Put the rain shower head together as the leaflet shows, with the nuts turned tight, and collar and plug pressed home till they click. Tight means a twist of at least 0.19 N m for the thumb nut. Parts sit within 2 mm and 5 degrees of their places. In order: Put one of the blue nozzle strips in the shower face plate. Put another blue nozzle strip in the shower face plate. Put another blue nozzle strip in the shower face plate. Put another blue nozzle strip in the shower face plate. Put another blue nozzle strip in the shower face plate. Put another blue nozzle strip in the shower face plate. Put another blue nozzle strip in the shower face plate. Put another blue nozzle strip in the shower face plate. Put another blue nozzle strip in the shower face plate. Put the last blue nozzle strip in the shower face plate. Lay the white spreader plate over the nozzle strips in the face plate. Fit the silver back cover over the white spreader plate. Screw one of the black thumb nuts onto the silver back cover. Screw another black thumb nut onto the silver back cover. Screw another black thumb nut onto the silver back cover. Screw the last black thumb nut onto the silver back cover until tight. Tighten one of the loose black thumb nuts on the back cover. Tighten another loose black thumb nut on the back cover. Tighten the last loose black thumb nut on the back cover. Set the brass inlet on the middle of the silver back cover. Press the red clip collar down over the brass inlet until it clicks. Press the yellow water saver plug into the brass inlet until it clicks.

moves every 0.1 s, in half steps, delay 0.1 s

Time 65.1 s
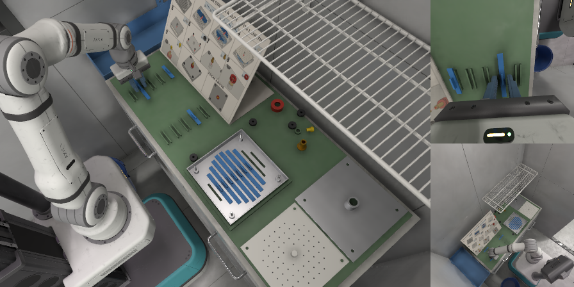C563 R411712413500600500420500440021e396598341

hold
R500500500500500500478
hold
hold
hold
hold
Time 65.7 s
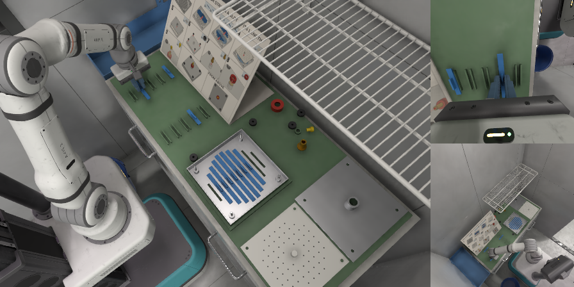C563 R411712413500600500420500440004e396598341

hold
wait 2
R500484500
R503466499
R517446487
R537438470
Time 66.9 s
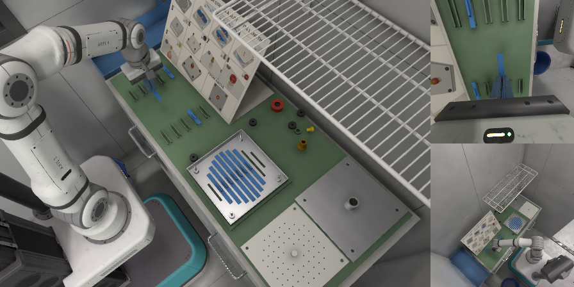C563 R430700399499600500420499440003e398594325

R589500432499498497500
R587502431
R587502431
R588500434
R588500434
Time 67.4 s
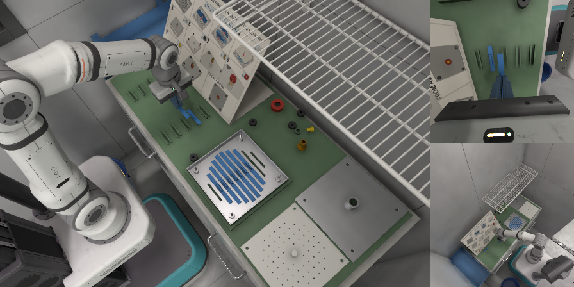C563 R452700381499600500420500440003e402594321

R589500432
R587502431
R589502432
R589500432
R589500432
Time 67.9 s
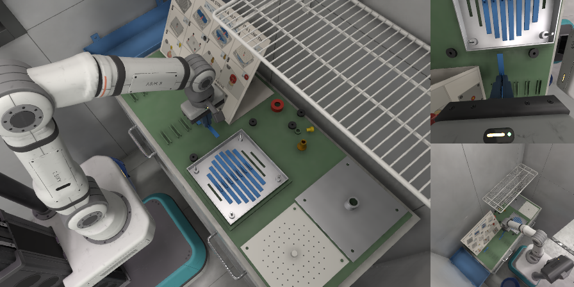C563 R478700362499600500420500440003e410595320

R587502433
R586502435
R581504438
R565520449
R545534466
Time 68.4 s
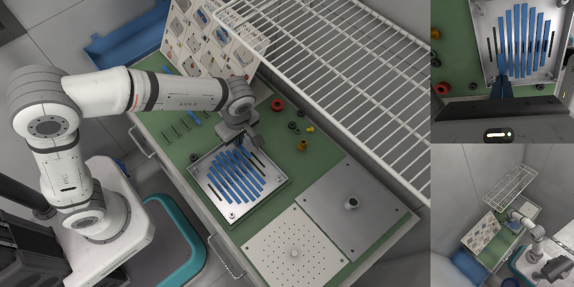C563 R497700347499600500420500440003e422598318

R524540483
R510536495
R501522498
hold
R498500499
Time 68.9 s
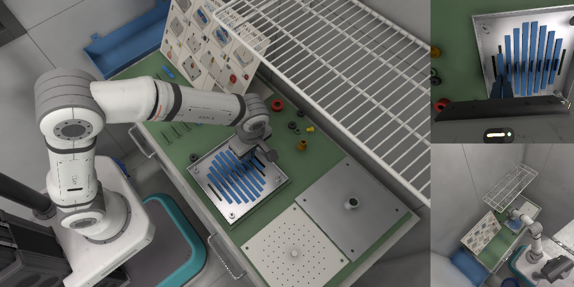C563 R501709343500600500420500440003e427601319

hold
hold
R504502493
R511506487
R514510483
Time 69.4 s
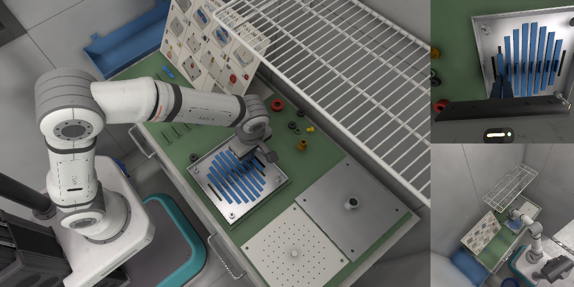C563 R502709342500600500420500440003e428601319

R511510485
R507510490
R504512495
R503512499
R500510500
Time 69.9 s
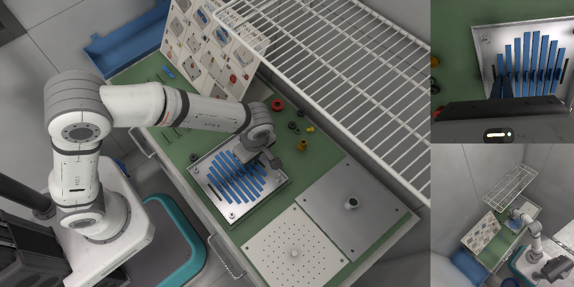C563 R504712340500600500420500440003e431602319

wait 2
R500502500
hold
R500502500500502500510
R500502500500502500507
hold
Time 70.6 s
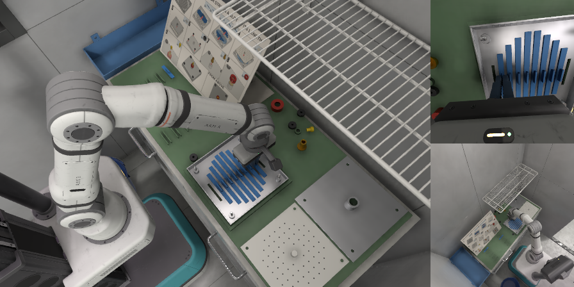C563 R504713340499600500420500440010e431602319

hold
hold
hold
R500482500
R494464504500500500512
R474452523
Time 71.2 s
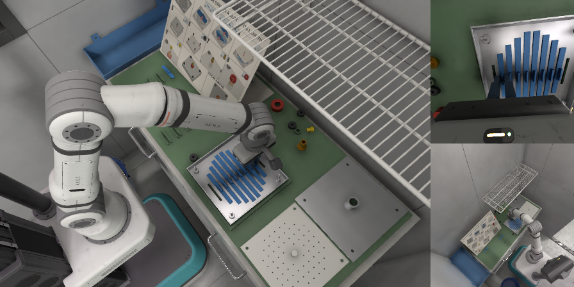C563 R504710340499600500420500440009e429601318

R449450547
R429460565
R419476575
R416492578
R415500580
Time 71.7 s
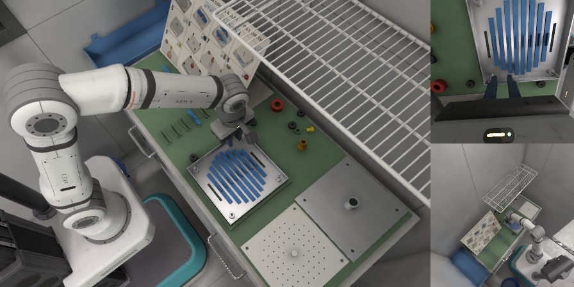C563 R486701356500600500420500440021e415596320

R414502579
R414504579
R416504578
R422504574
R438502556
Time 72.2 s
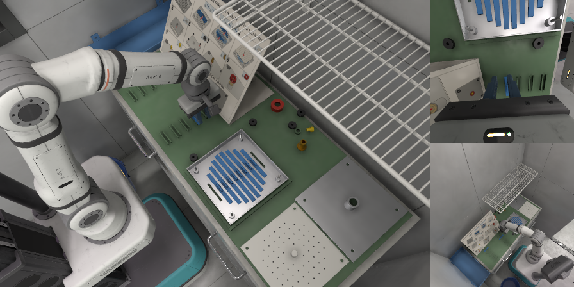C563 R463702378500600499420500440021e407595323

R459502537
R480502517
R494502506
hold
hold
R499514502
